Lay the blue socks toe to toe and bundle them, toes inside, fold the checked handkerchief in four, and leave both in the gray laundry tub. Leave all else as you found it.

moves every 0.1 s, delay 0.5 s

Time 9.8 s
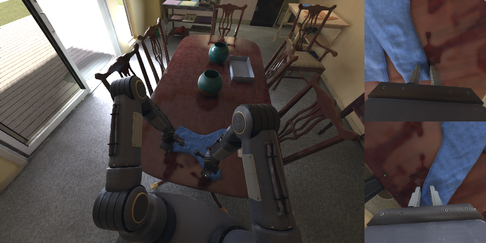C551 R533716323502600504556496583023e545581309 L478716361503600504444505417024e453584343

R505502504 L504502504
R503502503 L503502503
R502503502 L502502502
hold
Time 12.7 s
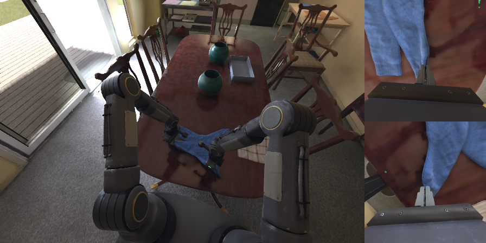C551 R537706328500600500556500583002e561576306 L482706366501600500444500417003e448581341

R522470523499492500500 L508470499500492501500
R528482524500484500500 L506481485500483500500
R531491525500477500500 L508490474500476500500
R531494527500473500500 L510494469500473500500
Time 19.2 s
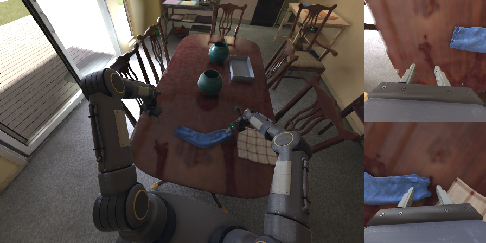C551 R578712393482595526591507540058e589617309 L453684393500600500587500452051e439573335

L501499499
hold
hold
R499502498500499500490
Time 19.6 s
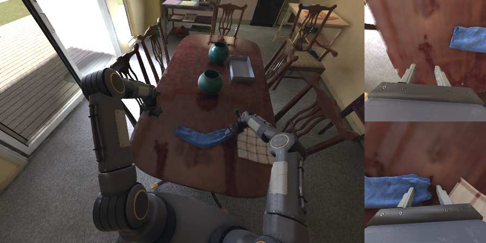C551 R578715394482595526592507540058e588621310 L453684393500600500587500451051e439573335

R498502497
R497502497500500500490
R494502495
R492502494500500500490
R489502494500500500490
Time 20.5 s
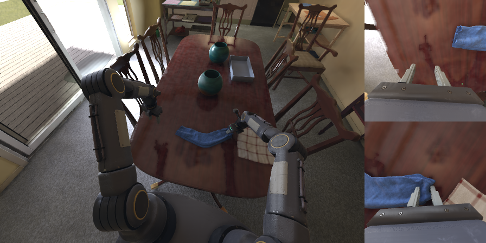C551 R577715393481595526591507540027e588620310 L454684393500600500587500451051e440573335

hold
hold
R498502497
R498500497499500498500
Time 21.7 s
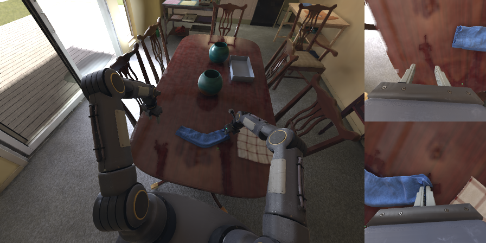C551 R571713390487597521592504539004e583615311 L453684393500600500587500451051e439573335

hold
hold
R486485491499506500500
R470471482497512501500
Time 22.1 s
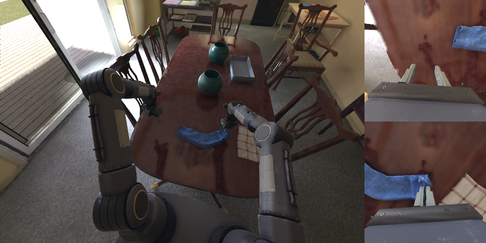C551 R568705389501600508592496539004e573611314 L454684393500600500587500451051e440573334

R453460476496518501500
R447465475495521501500
R446479483496523501500
R451496493498523501500
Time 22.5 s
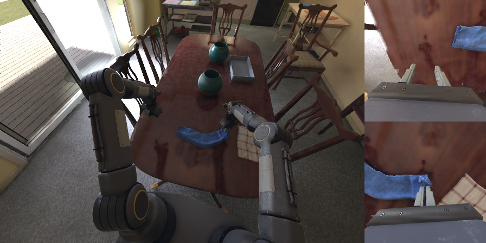C551 R568705389501600507592497539004e572611315 L454684393500600500587500451051e440573335

R455508501499522501500
R458512505500518500500
R461518505501510500500
R465522504
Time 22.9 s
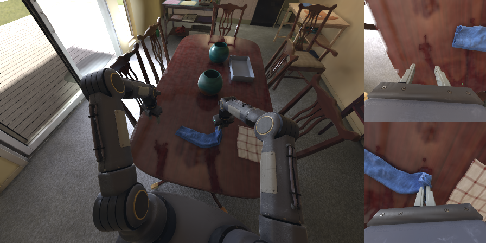C551 R552692381501600502598499518004e566595313 L454684393500600500587500451051e440573335

R473526503502501501500
R478528503
R487526502502500501500
R495521500502500500534
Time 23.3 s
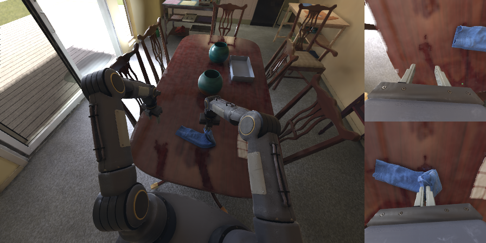C551 R533693381500600500599500488004e553597315 L454684393500600500587500451051e440573335

R501515499502500500500
R501510499
R501504499
hold
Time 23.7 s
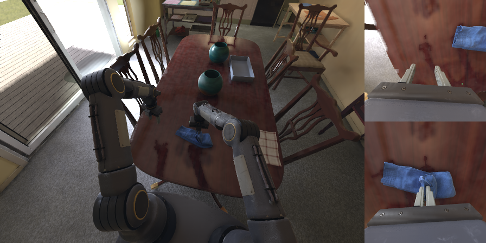C551 R520703383500600501599500485004e544608317 L454684393500600500587500451051e440573335

hold
hold
hold
R499499499
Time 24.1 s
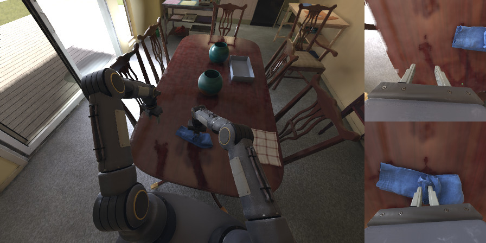C551 R519710383500600503599501485022e543613317 L454684393500600500587500451051e440573335

R492497500
R484495501
R482493501
R485490501
R492480500
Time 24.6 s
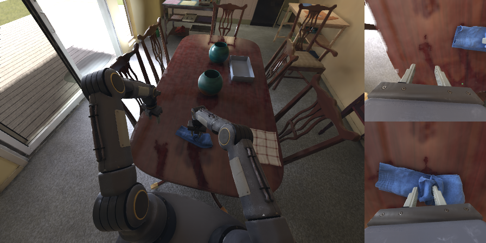C551 R519711383500600503599501485038e543613317 L454684393500600500587500451051e440573335

R497470499
R501465499e508477498
R502468498
R508476496 L503500499
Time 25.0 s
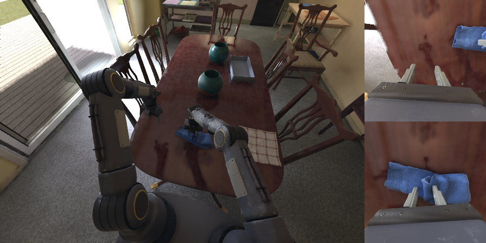C551 R513709384500600503599501485038e539615316 L454684393500600500587500451051e440573335

R515483492 L506502500
R527488487 L511504500
R539489484 L515506500499500499500
R549490480 L519509500
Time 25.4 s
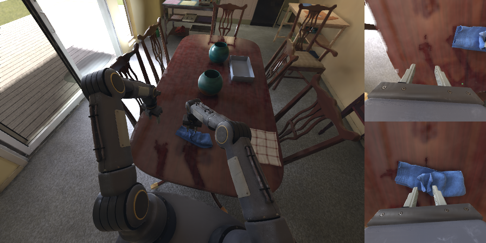C551 R512698384500600503599501485038e539608316 L454684393500600500587500451051e440573335

R557491476 L522511501
R566490472499500500500 L526512502500500499500
R569491471 L527512502
R573492470 L528514502499500498500
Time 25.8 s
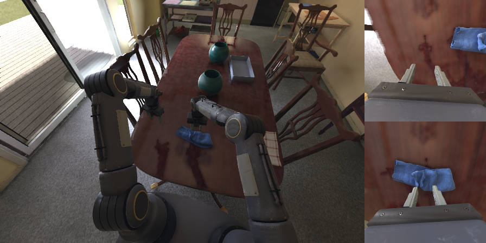C551 R520691381500600503599501485038e545598315 L457685393500600500587500451051e441574335

R575493469499500500500 L529514501
R573494469498500500500 L528513502
R570495470 L527513502500500499500
R566495472 L525513501499500498500
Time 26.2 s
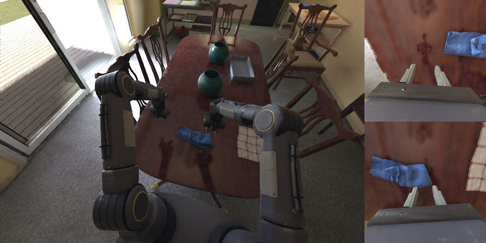C551 R543687372500600503599501485038e561584310 L466690394502600499587498452051e445578339

R562495474e535497477 L524512501
R553496478499500499500e529500481 L521509501
R544498481 L517507501500500499500
R530498487 L511505501
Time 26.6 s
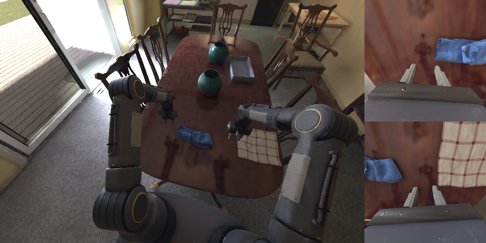C551 R573685360499600501599501485038e580576300 L477696396503600498587496452051e452584342

R519498491 L507504500500500499500
R509498496
hold
L500499499
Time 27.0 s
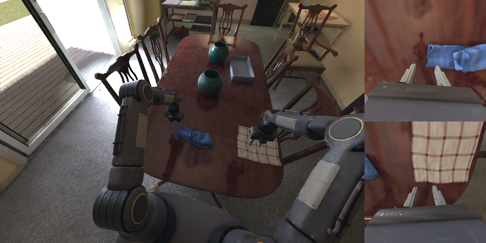C551 R597684350500600500599500485038e594574291 L486701396505600497587494452051e457590345

hold
hold
hold
L499499499
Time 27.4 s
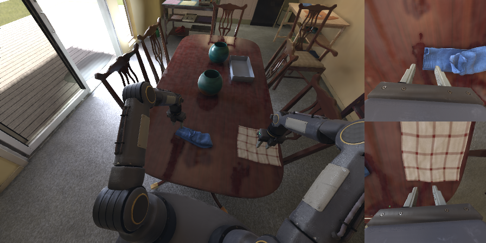C551 R604683347500600500599500485038e598574287 L489702397506600497587493452051e459592346

R499500499
hold
L499499499
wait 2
L502504499
L504509499
L506515499
L506519499
L504521499
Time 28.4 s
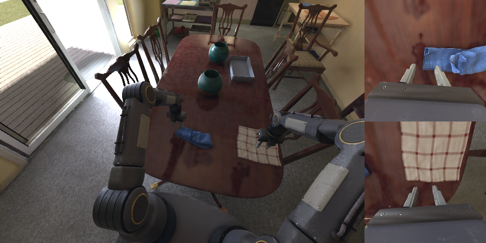C551 R604684347500600500599500485038e598574287 L489702397506600497587493452051e459592346

L501519499
L499517499
L499514499
L500509499
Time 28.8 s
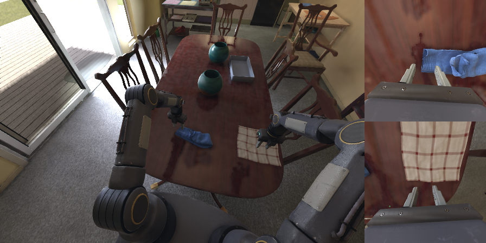C551 R604684347500600500599500485038e598574287 L491707397506600496587493452051e460595346

hold
hold
L500502499500500500490
hold
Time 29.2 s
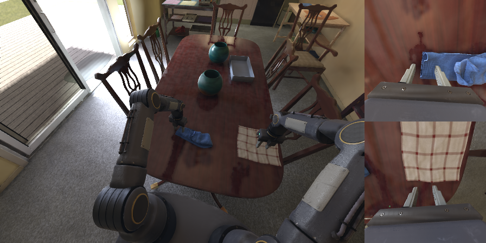C551 R604684347500600500599500485038e598574287 L491715397506600496587493452051e462601348

hold
hold
hold
L499502499
L499502499500500500492
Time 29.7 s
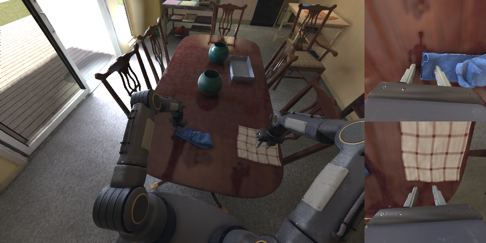C551 R604684347500600500599500485038e598574288 L491716397506600497587493452051e462602348

L500502498
L502502497500500500490
L504502496
L506503495501500501490
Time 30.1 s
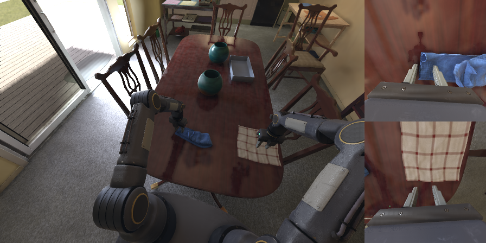C551 R604684347500600500599500485038e598574287 L491716397506600497587493452041e462602348

L508503493
L507503494500500501494
L507503494499500500494
L505503495
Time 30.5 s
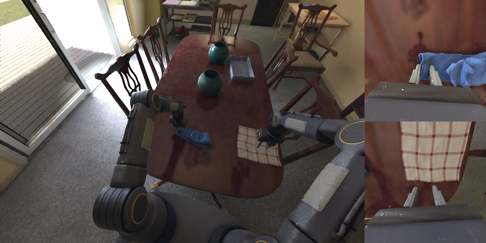C551 R604684347500600500599500485038e598574287 L492716397507600496587492452023e462602348

hold
hold
hold
L501502496
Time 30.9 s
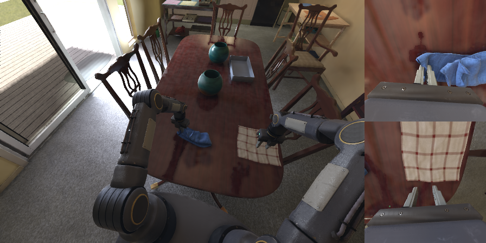C551 R604684347500600500599500485038e598574288 L495715395506600497587493452007e464601348

L502499496500500501500
L504491495501500502500
L506480495502500503500
L506473495502500504500
L506474495502500504500
